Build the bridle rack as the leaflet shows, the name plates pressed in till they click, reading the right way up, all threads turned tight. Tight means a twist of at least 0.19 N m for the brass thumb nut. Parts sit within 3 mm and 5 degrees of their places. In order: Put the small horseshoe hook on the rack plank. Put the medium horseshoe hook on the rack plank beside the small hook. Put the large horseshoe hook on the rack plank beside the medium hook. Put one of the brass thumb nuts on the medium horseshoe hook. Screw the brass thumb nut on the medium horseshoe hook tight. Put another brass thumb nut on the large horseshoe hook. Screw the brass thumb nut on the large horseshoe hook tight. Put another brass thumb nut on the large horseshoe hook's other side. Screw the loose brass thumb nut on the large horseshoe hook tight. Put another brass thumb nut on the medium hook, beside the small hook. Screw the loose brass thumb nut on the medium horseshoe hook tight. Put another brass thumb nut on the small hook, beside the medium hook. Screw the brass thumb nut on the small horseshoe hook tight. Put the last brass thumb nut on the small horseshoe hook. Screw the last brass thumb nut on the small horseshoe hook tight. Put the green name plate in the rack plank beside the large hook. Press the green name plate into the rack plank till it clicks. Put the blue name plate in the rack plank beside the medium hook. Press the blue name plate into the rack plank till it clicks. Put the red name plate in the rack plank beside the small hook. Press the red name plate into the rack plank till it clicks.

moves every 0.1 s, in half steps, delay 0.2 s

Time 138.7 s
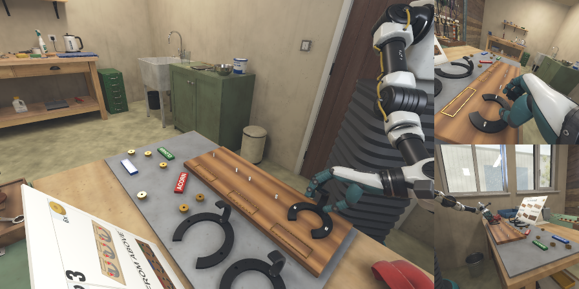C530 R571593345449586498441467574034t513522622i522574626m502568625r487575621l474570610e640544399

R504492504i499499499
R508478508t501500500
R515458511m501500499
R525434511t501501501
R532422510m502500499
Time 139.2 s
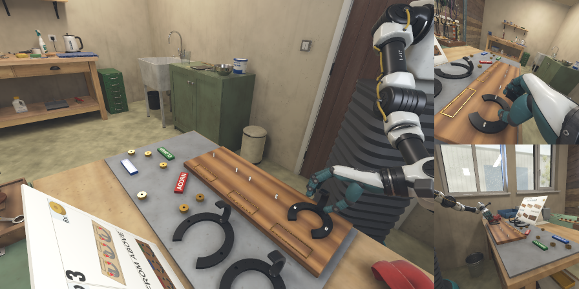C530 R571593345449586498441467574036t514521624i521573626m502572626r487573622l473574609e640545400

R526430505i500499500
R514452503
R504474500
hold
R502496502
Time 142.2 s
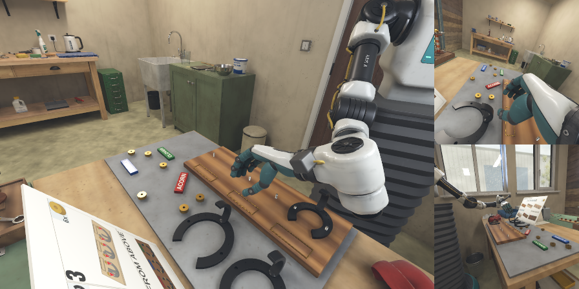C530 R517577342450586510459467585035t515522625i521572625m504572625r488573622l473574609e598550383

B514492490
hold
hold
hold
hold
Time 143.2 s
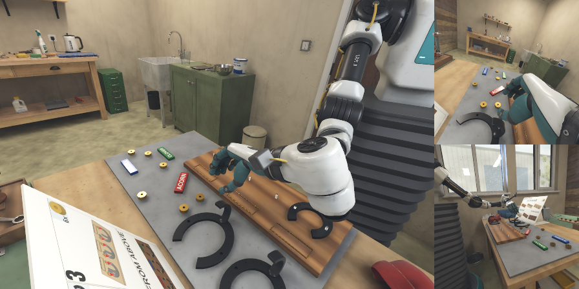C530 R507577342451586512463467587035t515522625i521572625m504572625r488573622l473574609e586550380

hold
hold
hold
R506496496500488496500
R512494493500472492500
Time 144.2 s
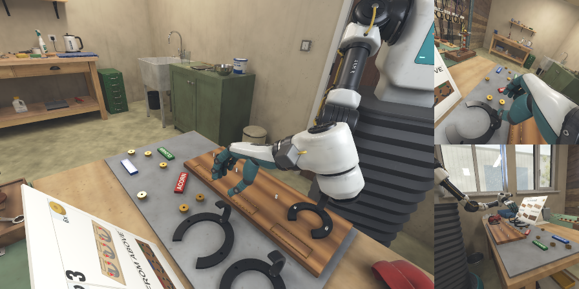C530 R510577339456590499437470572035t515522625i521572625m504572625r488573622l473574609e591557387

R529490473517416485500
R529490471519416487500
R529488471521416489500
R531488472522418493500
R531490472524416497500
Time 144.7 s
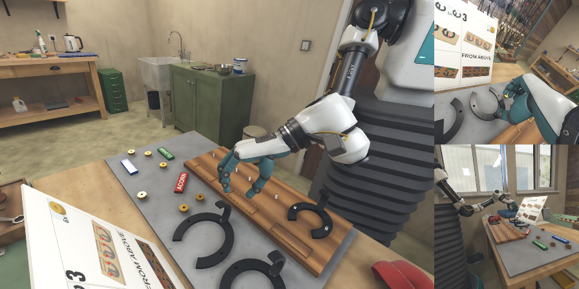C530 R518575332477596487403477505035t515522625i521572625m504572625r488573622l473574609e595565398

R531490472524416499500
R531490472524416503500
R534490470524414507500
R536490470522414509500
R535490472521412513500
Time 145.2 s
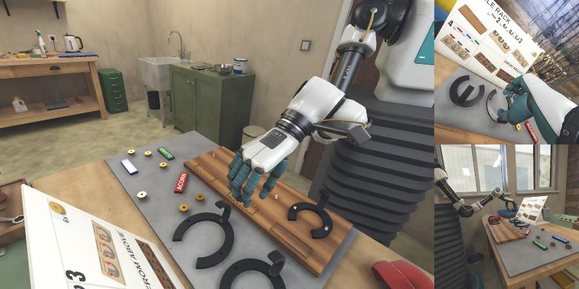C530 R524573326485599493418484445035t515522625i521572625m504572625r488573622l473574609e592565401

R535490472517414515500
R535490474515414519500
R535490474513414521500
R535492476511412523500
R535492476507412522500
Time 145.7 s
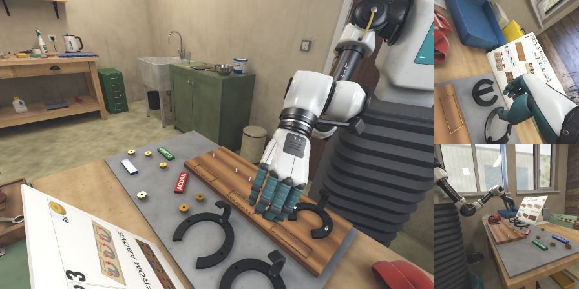C530 R532572318476597496482492402035t515522625i521572625m504572625r488573622l473574609e587564401

R535498476503412522500
R531508477501416522500
R521534481499438516500
R507556486498464510500
R498558492498486504500
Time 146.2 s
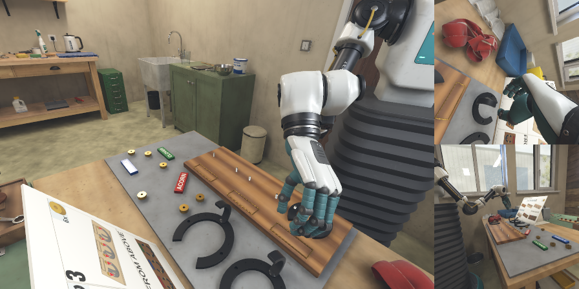C530 R539572312466592479551499414035t515522625i521572625m504572625r488573622l473574609e583561400

R494542494
R494522496
R498510498
hold
hold
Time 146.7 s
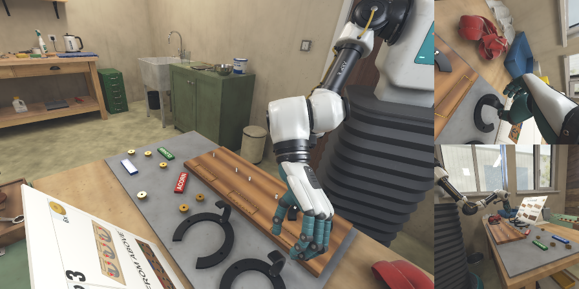C530 R538583309466591475559500420035t515522625i521572625m504572625r488573622l473574609e582561401

hold
R498504500500502500500
R492516498
R484532495
R480542491500502500500
R478546493
R480540497
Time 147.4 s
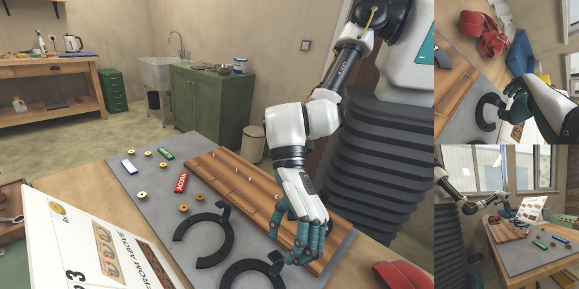C530 R537587309466591475559500419035t515522625i521572625m504572625r488573622l473574609e582561400

R486528501
R490514504
R496504504500500500500
R500500502
hold
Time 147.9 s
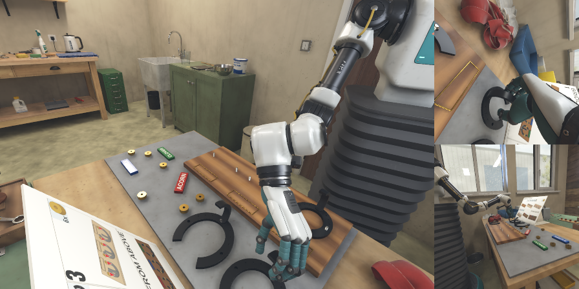C530 R532595308466591475558500418035t515522625i521572625m504572625r488573622l473574609e580560400

hold
hold
Rt500506500i500495500m500495500r500495500l500495500
hold
Rt500506500i500495500r500495500l500495500
Rt500505500i500495500m500495500r500495500l500495500
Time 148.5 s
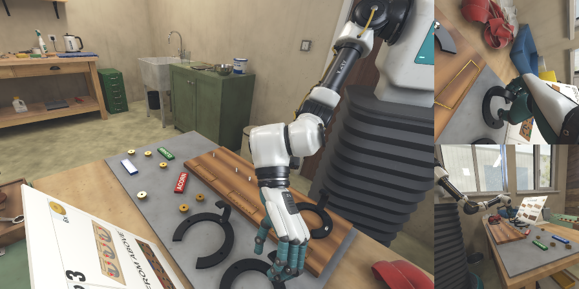C530 R531596308466591476558500418033t515523625i521571625m504571625r488572622l472573609e580560400

Rt500505500i500495500r500495500l500495500
Rt500505500i500495500m500495500r500495500l500495500
Rt500505500i500495500m500495500r500495500l500495500
Rt500505500i500499500m500495500r500495500l500495500
Rt500505500m500495500r500494500l500494500
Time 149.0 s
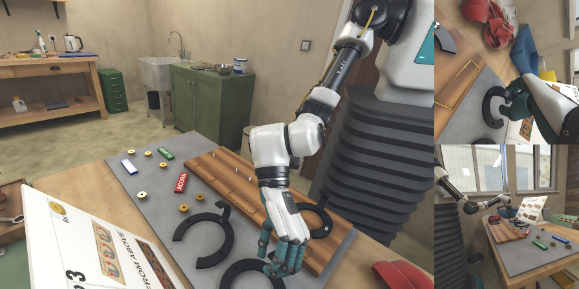C530 R531596308466591476558500418017t515531625i521563626m504564625r488564622l472566609e580560400

Rt500505500m500495500r500494500l500494500
Rt500505500m500495500r500494500l500494500
Rt500505500m500495500r500494500l500495500
Rt500504500m500495500
Rt500508497i500495499m500499499r500499500l501499500
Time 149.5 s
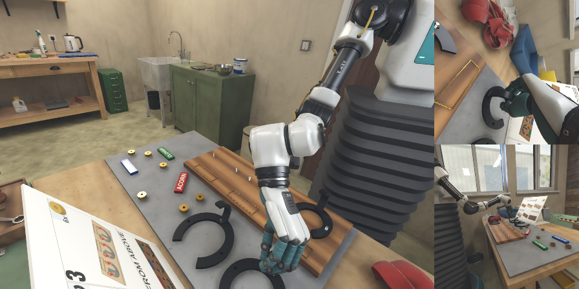C530 R531596308466591476558500418004t515539625i521562626m504556625r487555622l472556609e580560400

Rt503524489i499485495m500495497
Rt506540474i499476489m501490493
Rt509546462i498471484m501486491
Rt508542465i500470484m501488493
Rt508539468i500469483
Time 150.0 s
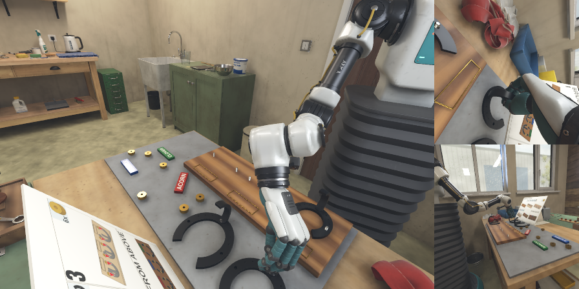C530 R531596308466591476558500418000t516549622i520558625m504551624r487552622l473553609e580560400

Rt507537470i498468482
hold
R504492502
R504490502
hold
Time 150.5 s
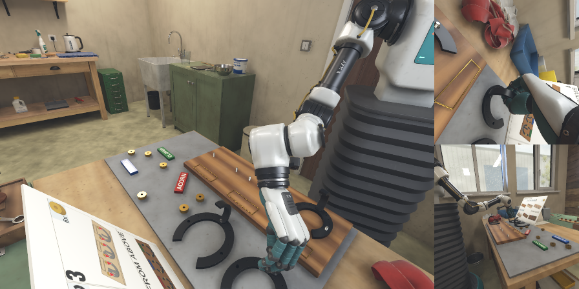C530 R531596308466591476558500418000t516553620i522559625m504549622r487552622l473553609e580560400

Rt507536471
hold
hold
R502476500
R504456502
R515426513500494502500t506536472m501489494
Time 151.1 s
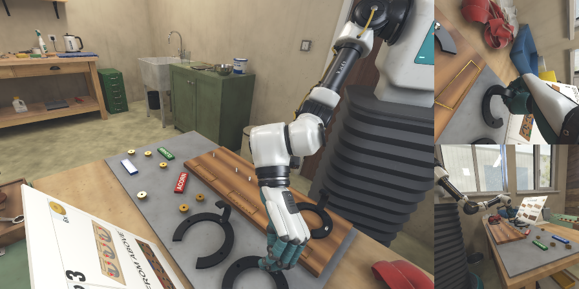C530 R532596308466591476558500418000t516553620i522558625m504550622r487552622l473553609e580560400

R531408528500486500500
R550400546500476500500
R565408561500470500500i498468482
R575418570500466500500
R577424570500464500500t508535473
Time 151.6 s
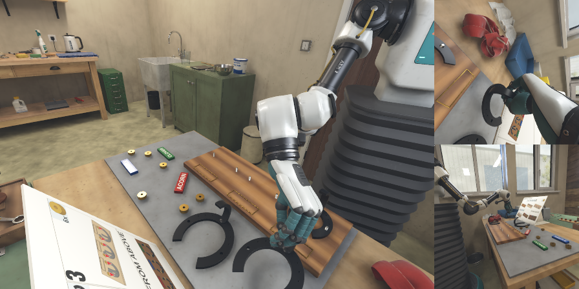C530 R535583311467591474562500422000t515553620i522558624m502549622r487552622l473553609e578560403

R569432561500466498500
R559442553500472498500
R544458538502480498500i499467481
R531472526502486500500t508534474
R517484513
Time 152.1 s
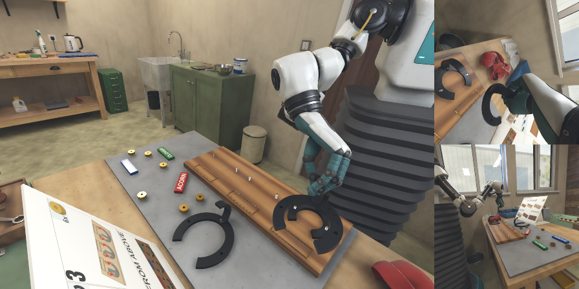C530 R552564327475590465582500442000t515554619i521558624m502548622r487552622l473553609e572560415

hold
Rt507534474
hold
R502494500498500498500t507534475
hold
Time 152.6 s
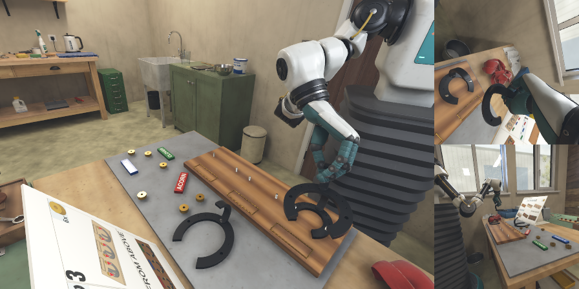C530 R556562330477591465585501447000t515553619i521558624m502548622r487552622l473553609e570560417

Rm503489494
hold
hold
Ri499467480
R504496500
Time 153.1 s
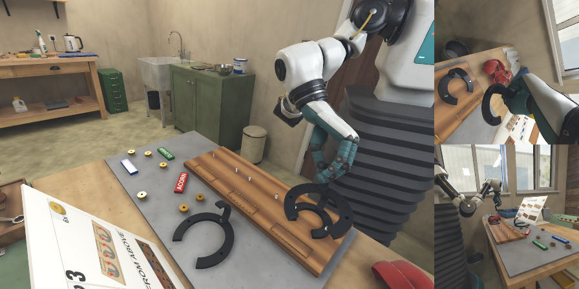C530 R555562330478591464585500447000t515553620i521558624m503549622r487552622l473553609e570559418

hold
Rt507533476
hold
hold
B500500496
B500500484
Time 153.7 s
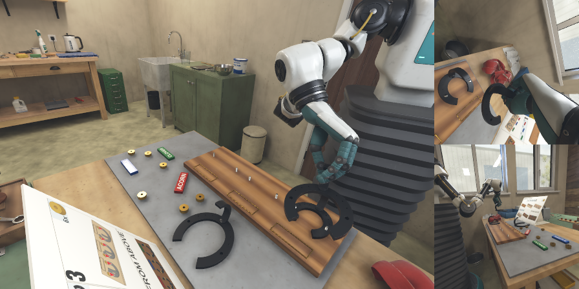C530 R555562330478591464585500447000t515553620i521558624m503549622r487552622l473553609e570560418

B500500466
R502494502i498467480r500499500 B500501449
Rt507533477 B500501437
B500501431
Rm502489493 B500501432
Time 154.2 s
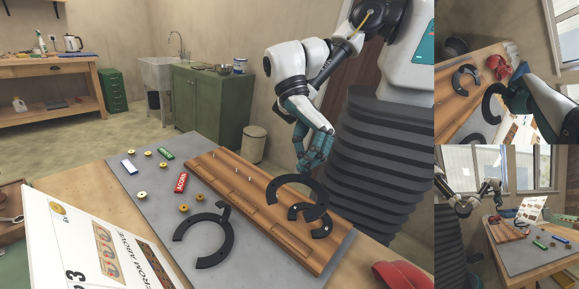C530 R547562341474591467579500439000t515553620i521558624m503548622r487552622l473553609e570560425

B500501437
B500501448
B500500464
Ri497467479 B500500482
hold
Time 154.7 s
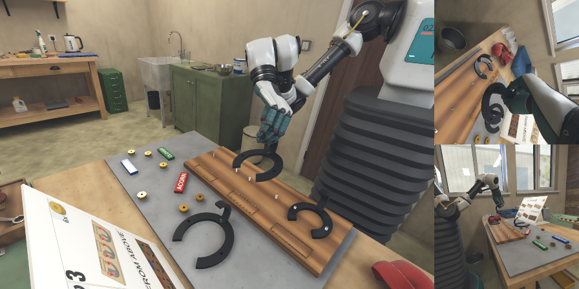C530 R534562367468591473564500423000t515553620i522557624m504549622r487551622l473553609e575559444

hold
R514506503500496500500 B500500500
R528520509500490500500
R543544518500484500500i497467479
R551560521498480502500
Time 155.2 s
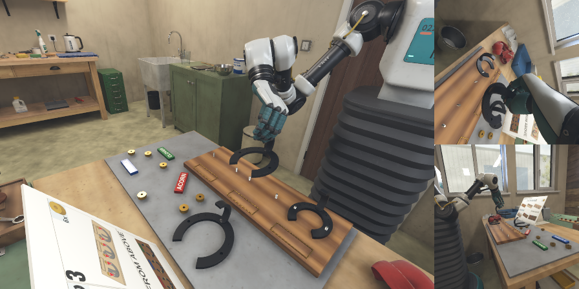C530 R534563369468591473564500423000t515553620i522557624m504548622r487551622l473553609e577560447

R545564516498484500500t507533476
R534556510500488500500
R518538503500494500500
R510526500i497466479
R504512500
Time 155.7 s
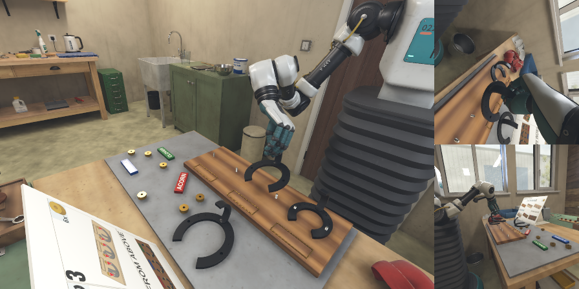C530 R543577373471591470572500431000t515553620i522557624m504548622r487551622l473553609e585564455

R502504500
hold
hold
hold
R504500500502504502500
R506506504504508506500
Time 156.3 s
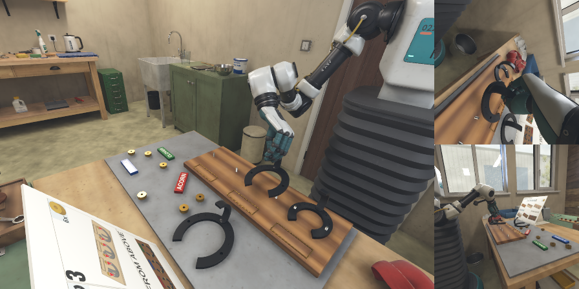C530 R543580373471591469573500432000t515553620i522557624m504548622r487551622l473553609e587565455

R510514506508514508500
R510516508509516510500
R510514506510514508500m501488493
R508508504508508506500
R504502500504504504500
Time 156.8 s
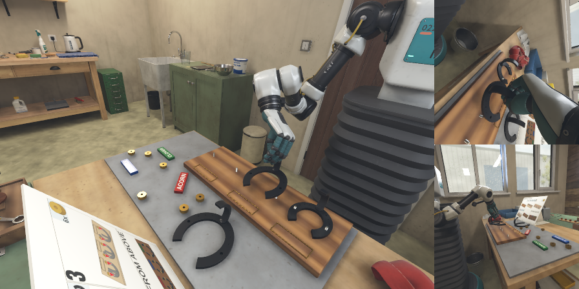C530 R544583374465590475567506426000t515553620i522557624m504548622r487551622l473553609e593568453

hold
R502496500i497466478
Rm500489493
hold
hold
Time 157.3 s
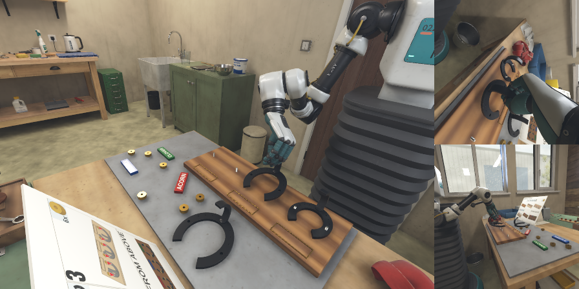C530 R544585375461590480564511424000t516553620i522557624m505548622r487551622l473553609e597570450

R502494500500502500500
R500496500
R498496500500504500500
R498496500
R498498500
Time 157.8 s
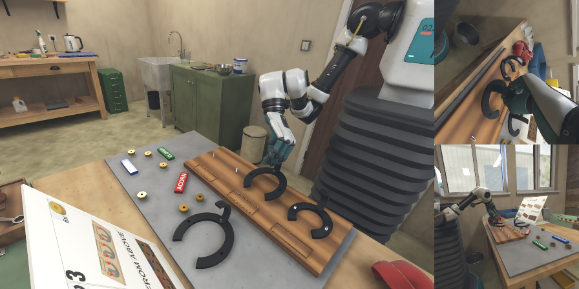C530 R544585375461590480564511424000t516553620i522557624m505548622r487551622l473553609e597570450

R500500498498502500500
R502504498t507533476
R504504498
R506504500500500502500
R508504500500500506500
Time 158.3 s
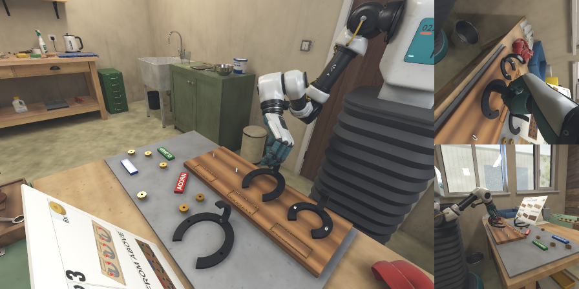C530 R543586375461590481562511422000t516553620i522557624m505548622r487551622l473553609e597570451

hold
hold
hold
hold
hold
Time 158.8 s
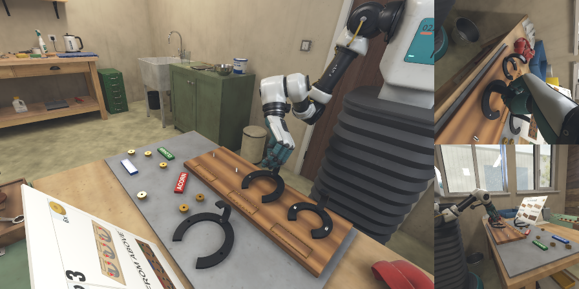C530 R544588376458589481562512422000t516553620i522557624m505548622r487551622l473553609e600571450

hold
R502498498
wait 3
R504502500496498506500m500489494
R510508504493498512500
R512512507495498512500
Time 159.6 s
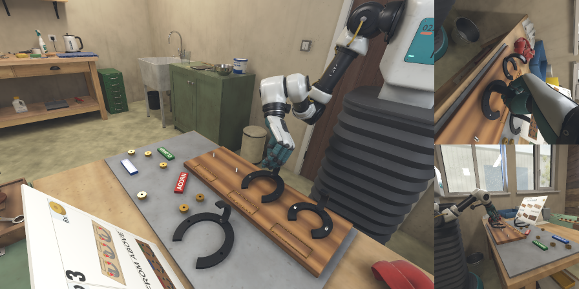C530 R544588376458589481562512422000t516553620i522557624m505548622r487551622l473553609e600571450

R512512505
R510508502500500504500
R510508502502500502500
hold
hold
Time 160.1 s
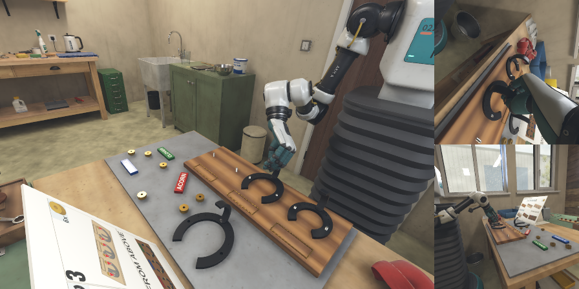C530 R545591377453585478562514423000t515553620i522557624m504548622r487551622l473553609e606572453

hold
R502498498t506526483i498474485m501492495
Rt502509495i499490496m501497498
Rt500499500i500501500m500501500r500501500l500501500
Rt498497500i500502500m498503500r500504500l500504500
Rt498495500i500503499m499505500r500506500l500506500
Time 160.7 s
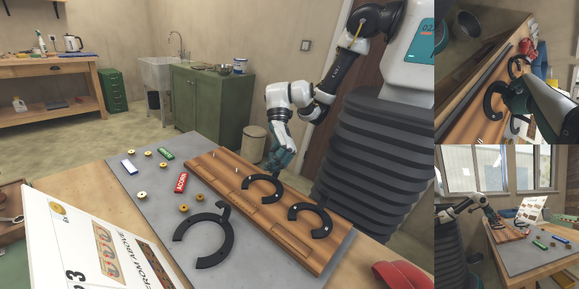C530 R546592377452585479561515423000t516553620i522558624m506547622r487551622l473553609e607573453

Rt498473503i500515500m498522502r500520500l500518500
R502498500t498471505i500513501m499524503r500517500l500517500
Rt499476504i499507501m500519503r500513500l500512500
Rt500489502m501506502l500505499
Ri499498500
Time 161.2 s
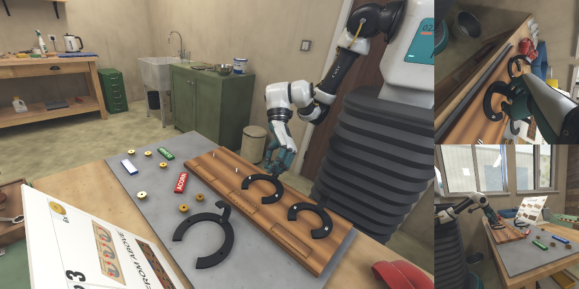C530 R546592377453585479562515423020t515533623i522572625m503566623r487568622l473569610e607573453

hold
Rl500501500
R504496498
R514482497
R526464495
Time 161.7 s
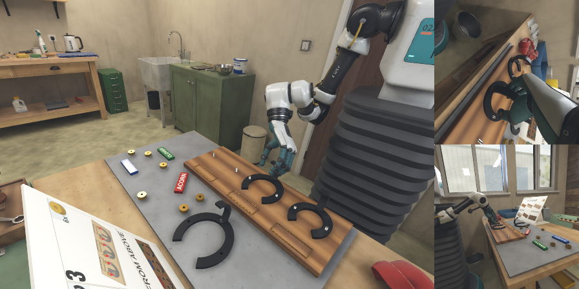C530 R546592377453585479562515423034t515522625i521572625m504572625r487572622l472574609e607573453

R530436495
R520416491500498498500
R478424463498496494500
R433448433496494490500
R402470411497494488500
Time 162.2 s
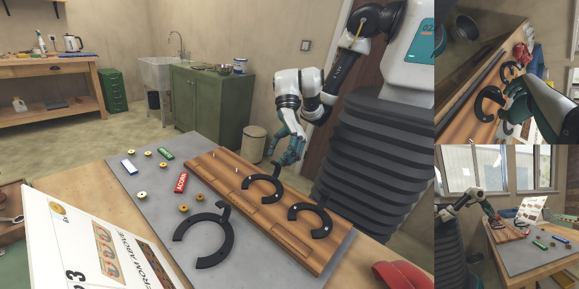C530 R551580376453586478562514423034t515522625i521572625m504572625r487572622l472575609e607573449

R396476407497492488500
R398478407497492488500
R400480407495492488500
R408492415495492488500
R418508424496492490500
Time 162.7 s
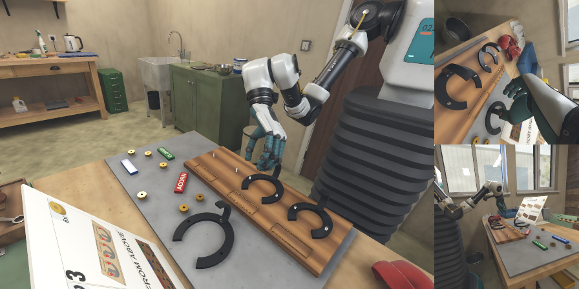C530 R528574356463589474568506427034t515522625i521572625m504572625r487572622l472575609e585563430

R445532447
R471548471498498498500
R491550488
R496536494
R498520494
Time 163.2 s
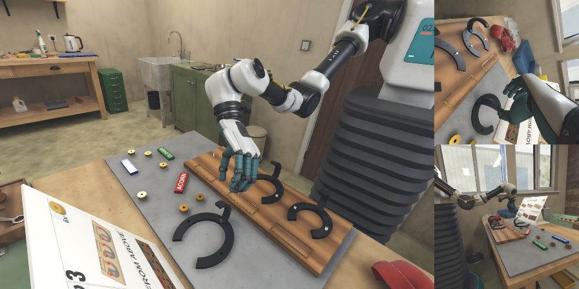C530 R514578342471591471571500429034t515522625i521572625m504572625r487572622l472575609e573549414

R500508496500500502500
R502502498
hold
hold
R502496500
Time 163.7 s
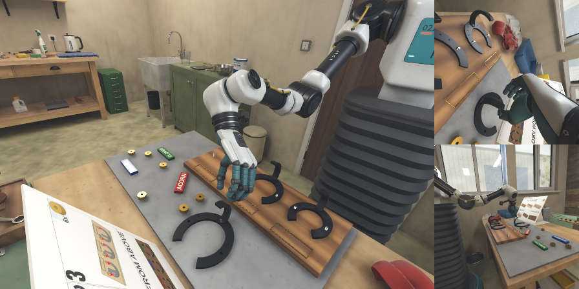C530 R513584341470591470571500429034t515522625i521572625m504572625r487572622l472575609e573549413

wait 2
R498504498
R494514496500502500500
R488530491
R485542487500502502500
R483544489
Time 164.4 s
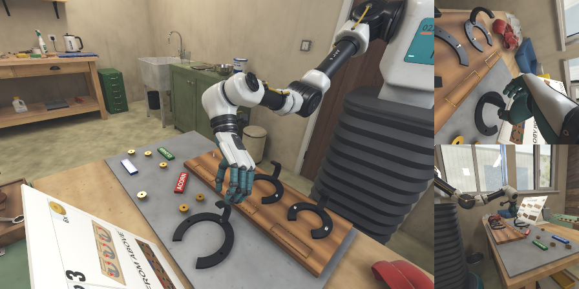C530 R512586341470591470570500429034t515522625i521572625m504572625r487572622l472575609e573548413

R482538493
R486524497
R492514500
R498504502
hold
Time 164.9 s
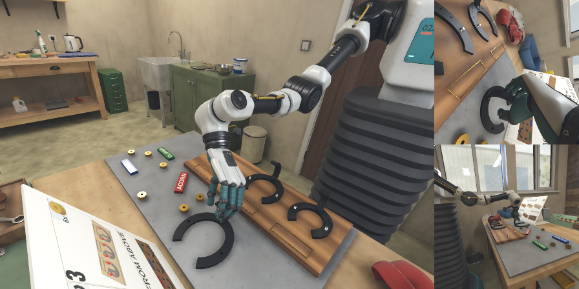C530 R507595339470591470570500429034t515522625i521572625m504572625r487572622l472575609e570544409

hold
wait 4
R504496502
hold
hold
hold
